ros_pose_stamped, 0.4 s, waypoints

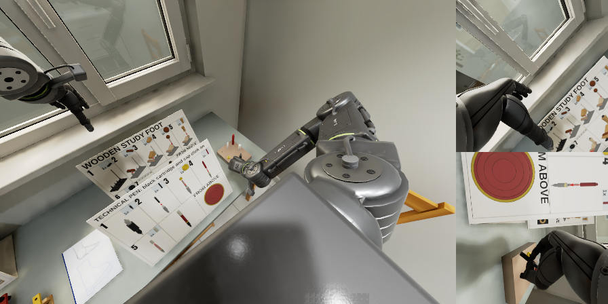R 365 -286 86, 31 -48 -82, 83 56 -1, 0, tips 15 30 90, 16 46 91, 5 37 54, -9 35 48, -18 35 44. L 564 75 442, 0 0 -100, -100 0 0, 81, tips 13 10 103, 18 -89 104, 3 -90 105, -11 -90 102, -24 -88 86. Base. Head -36 55. Camera 112 -43 710, 46 -34 -82, -59 -81 0
right_pose: {position: {x: 0.3650, y: -0.2861, z: 0.0861}, orientation: {x: 0.447, y: 0.842, z: -0.148, w: 0.262}}
right_gripper: {position: 0.0000}
right_thumb: {thumb_x: 0.0148, thumb_y: 0.0304, thumb_z: 0.0902}
right_index: {index_x: 0.0157, index_y: 0.0455, index_z: 0.0913}
right_middle: {middle_x: 0.0052, middle_y: 0.0373, middle_z: 0.0539}
right_ring: {ring_x: -0.0088, ring_y: 0.0353, ring_z: 0.0479}
right_little: {little_x: -0.0183, little_y: 0.0349, little_z: 0.0438}
left_pose: {position: {x: 0.5636, y: 0.0750, z: 0.4420}, orientation: {x: 0.707, y: -0.707, z: -0.001, w: 0.000}}
left_gripper: {position: 0.0806}
left_thumb: {thumb_x: 0.0126, thumb_y: 0.0103, thumb_z: 0.1033}
left_index: {index_x: 0.0177, index_y: -0.0891, index_z: 0.1042}
left_middle: {middle_x: 0.0033, middle_y: -0.0896, middle_z: 0.1052}
left_ring: {ring_x: -0.0105, ring_y: -0.0901, ring_z: 0.1021}
left_little: {little_x: -0.0237, little_y: -0.0879, little_z: 0.0857}
base: {forward: 0.0000, left: 0.0000, turn_left: 0.000}
head: {pan: -0.630, tilt: 0.965}

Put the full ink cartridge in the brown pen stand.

right_pose: {position: {x: 0.3889, y: -0.3085, z: 0.1186}, orientation: {x: 0.426, y: 0.734, z: -0.268, w: 0.456}}
right_gripper: {position: 0.0001}
right_thumb: {thumb_x: 0.0147, thumb_y: 0.0336, thumb_z: 0.0881}
right_index: {index_x: 0.0163, index_y: 0.0417, index_z: 0.0893}
right_middle: {middle_x: 0.0052, middle_y: 0.0373, middle_z: 0.0538}
right_ring: {ring_x: -0.0089, ring_y: 0.0355, ring_z: 0.0477}
right_little: {little_x: -0.0179, little_y: 0.0349, little_z: 0.0437}
left_pose: {position: {x: 0.5632, y: 0.0750, z: 0.4422}, orientation: {x: 0.707, y: -0.707, z: -0.001, w: 0.001}}
